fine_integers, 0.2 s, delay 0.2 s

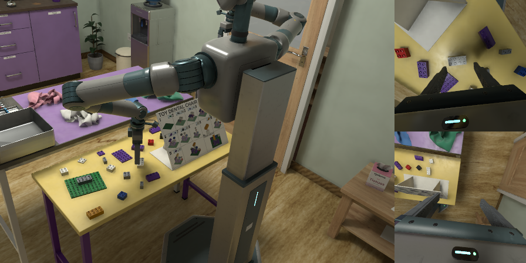R 444 -421 466, 0 0 -100, 0 -100 0, 128. L 392 220 59, 0 0 -100, -80 60 0, 84. Base. Camera -763 1055 1134, 57 -62 -54, -69 -72 9
44443,-42078,46561,31406,-5,-42,12800,39245,22025,5881,14092,-28078,-83,8397,0,0,0

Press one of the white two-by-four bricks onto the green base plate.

44443,-42113,46545,31401,-4,-21,12800,38922,19610,5122,13584,-28286,20,8397,5,1,-2
